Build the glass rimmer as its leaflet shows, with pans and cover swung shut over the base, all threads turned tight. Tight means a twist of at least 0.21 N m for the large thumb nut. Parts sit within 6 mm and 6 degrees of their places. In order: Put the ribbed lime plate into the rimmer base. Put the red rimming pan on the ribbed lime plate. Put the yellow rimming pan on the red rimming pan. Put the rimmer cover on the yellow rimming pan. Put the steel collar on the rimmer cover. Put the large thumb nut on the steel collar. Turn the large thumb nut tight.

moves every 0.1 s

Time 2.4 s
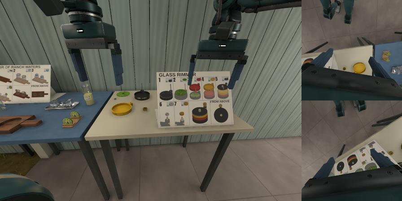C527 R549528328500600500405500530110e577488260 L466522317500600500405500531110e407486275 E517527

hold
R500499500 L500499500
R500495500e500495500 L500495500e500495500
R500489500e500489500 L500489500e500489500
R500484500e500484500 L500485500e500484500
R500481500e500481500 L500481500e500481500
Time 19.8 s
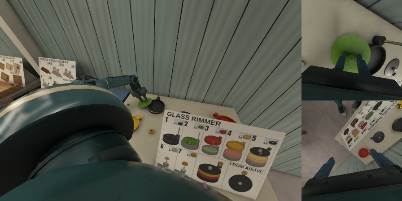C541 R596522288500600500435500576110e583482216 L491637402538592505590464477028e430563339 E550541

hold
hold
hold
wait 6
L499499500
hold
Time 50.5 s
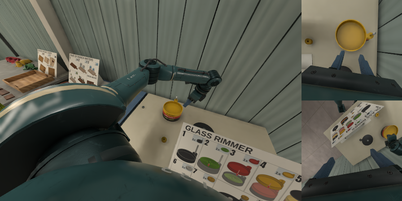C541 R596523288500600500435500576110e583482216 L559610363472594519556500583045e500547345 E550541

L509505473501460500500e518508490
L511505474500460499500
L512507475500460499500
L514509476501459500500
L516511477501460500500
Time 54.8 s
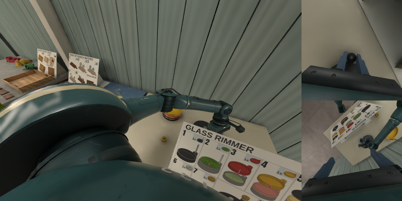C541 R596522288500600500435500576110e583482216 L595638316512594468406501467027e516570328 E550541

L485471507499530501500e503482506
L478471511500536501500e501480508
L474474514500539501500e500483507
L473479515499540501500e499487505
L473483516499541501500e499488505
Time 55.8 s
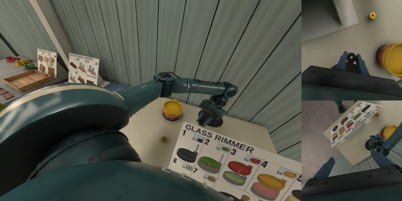C541 R596522288500600500435500576110e583482216 L570618333470594485456500590027e513556336 E550541

L482494525499541501500
L484494526500541501500e487487510
L485496526500541500500
L486496527499541500500
L487496528499541500500
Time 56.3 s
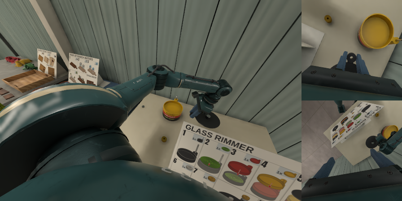C541 R596522288500600500435500576110e583482216 L561615348467594511532500595027e505551342 E550541

L488496528500540500500
L488497529500540500500
L489497530499541500500e470488513
L490496531499541500500
L490496531499541500500
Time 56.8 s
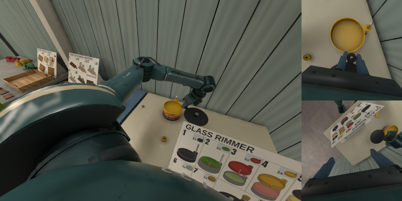C541 R596521288500600500435500576110e583482216 L555613364485594531590500545027e490546349 E550541

L489496532499540500500
L488496534499540500500
L489496535499539500500
L490497534499537500500
L492498527500528500500e479496501
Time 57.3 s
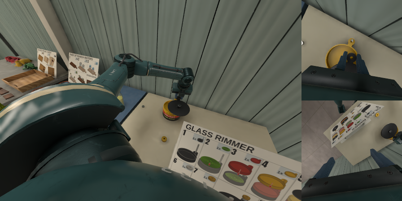C541 R596521288500600500435500576110e583482216 L550611382510594532596500472027e472544352 E550541

L495499517500517500500
L498500508500509500500
hold
hold
L500499499500500501500
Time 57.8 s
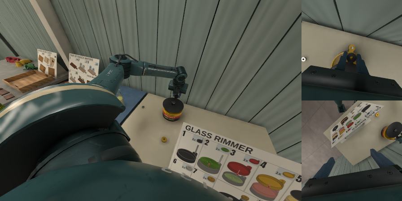C541 R596523288500600500435500576110e583482215 L548613387515594531590499457027e469545352 E550541

hold
hold
L504503509498500500500
L508506517498500501500
L508506516498500501500
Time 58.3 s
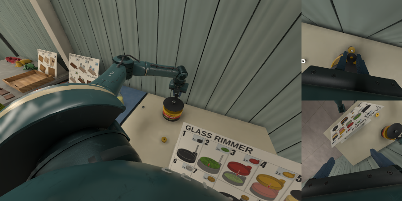C541 R596523288500600500435500576110e583482216 L550614391514594530590500457027e473546352 E550541

L505503510
L502503505
L500505502
L499506500
L500506500
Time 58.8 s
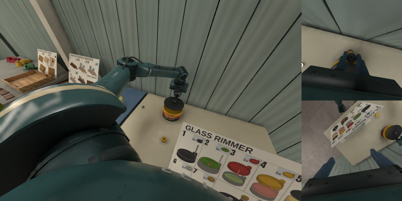C541 R596523288500600500435500576110e583482215 L552616394514595529590500457027e476548352 E550541

L500504500
hold
hold
L499510500
L499519500
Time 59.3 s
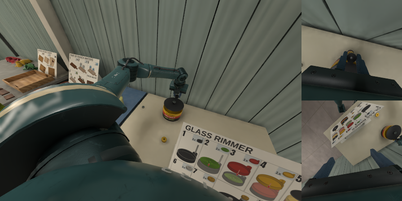C541 R596523288500600500435500576110e583482216 L552619394514595529590500457027e476549352 E550541

L500519499
L500516500500500501514
L500506500
L500501499
hold
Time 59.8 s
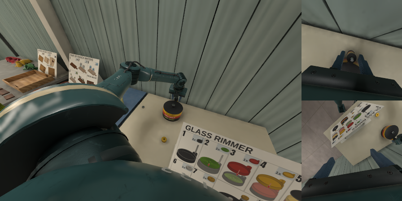C541 R596523288500600500435500576110e583482216 L552625394514595529590500457042e477552351 E550541

hold
hold
hold
L500491500
L500481500500500500495
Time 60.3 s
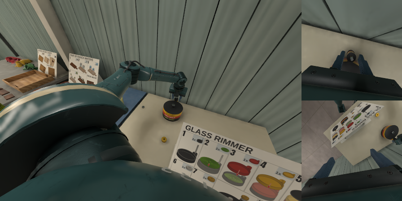C541 R596523288500600500435500576110e583482215 L552623394514595529590500457042e477551351 E550541

L498473501500499500500
L494471500499497500500
L480475499499492500500e482485503
L463482500498486501500
L448492500497480501500
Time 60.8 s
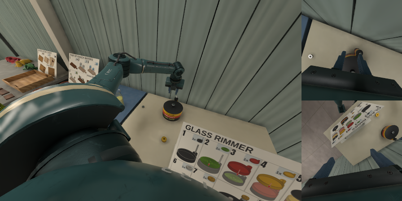C541 R596522288500600500435500576110e583482216 L540610394509595529596500471037e468544353 E550541

L442501501496475500500
L439513501496471500500
L440523500496470500500
L443530498495471500500
L445532496495471500500e475504493
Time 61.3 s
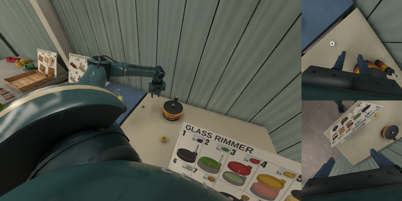C541 R596522288500600500435500576110e583483216 L508621394495598521597499525037e448546350 E550541

L447531494496473499500e475503492
L452528494497477499500e477502492
L465522495498484499500
L478514498499490499500
L489507499
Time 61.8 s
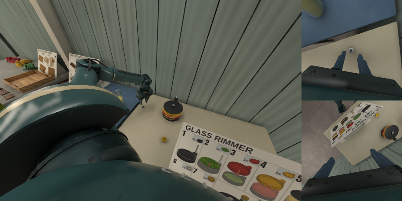C541 R596523288500600500435500576110e583482215 L489633392491599514584500555037e437547346 E550541

L497502499500499500500
hold
hold
L499506503
L497514506
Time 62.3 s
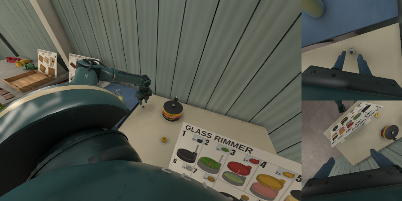C541 R596523288500600500435500576110e583482216 L488635392491599514583500555037e437547346 E550541

L498521504
L499524502
L499519500
L500511500
L500505500
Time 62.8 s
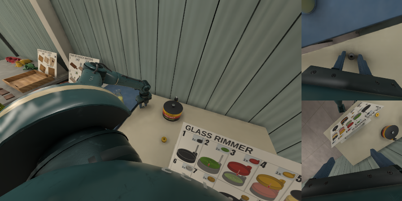C541 R596523288500600500435500576110e583482216 L488644393491599514583500555037e441551347 E550541

hold
hold
L500500500500500500463
hold
hold
